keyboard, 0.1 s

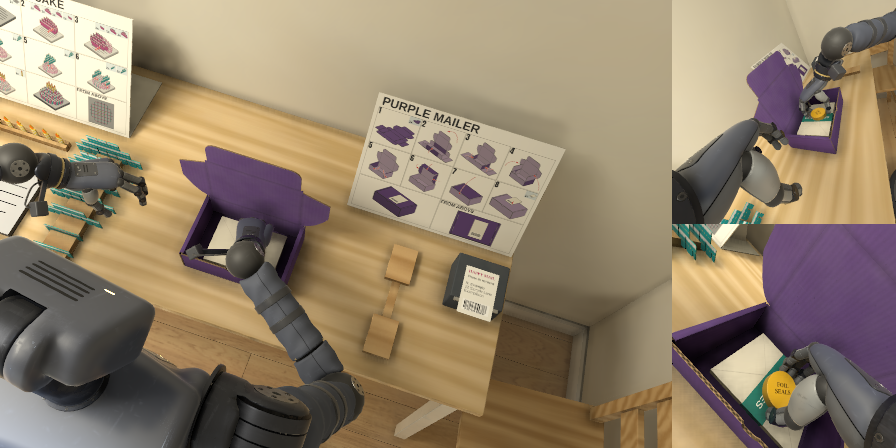R -95 1219 534, 0 100 2, 4 -2 100, 53, tips 15 9 125, 21 77 126, 4 78 126, -12 71 122, -28 73 109. L -345 1089 563, 25 96 -8, -90 21 -38, 60, tips 15 -9 124, 23 -84 125, 6 -84 125, -10 -40 66, -21 -39 60. Base. Camera 1265, 8 89 44, 100 -9 0

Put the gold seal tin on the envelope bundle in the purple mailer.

R> z13 thumb 0 -4 0 index 0 7 0 middle 0 6 0 ring 0 8 0 little 0 8 0
